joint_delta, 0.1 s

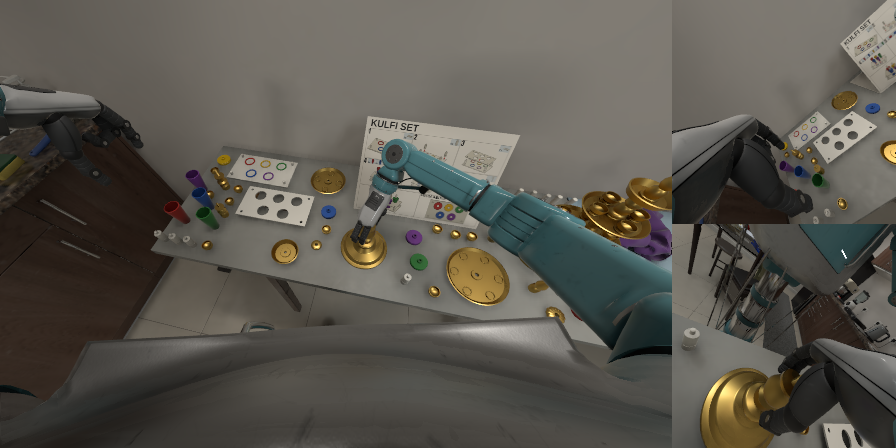R joints 53 22 -64 69 90 -89 -99, 409 -109 108, 1 1 -100, -73 68 0, 58, tips 15 10 124, 24 83 125, 6 83 125. L joints 32 61 0 125 68 -97 23, 410 350 394, 0 0 -100, -98 19 0, 50, tips 15 -2 125, 15 -91 126, 6 -43 74. Torso joints 441. Base. Head -3 59. Camera 99 -3 662, 52 -3 -85, -5 -100 0

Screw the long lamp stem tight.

R549429448408484396307501i500501500m500501500 L500500501500501500500500t500499500i500500500m500500500 B500500500
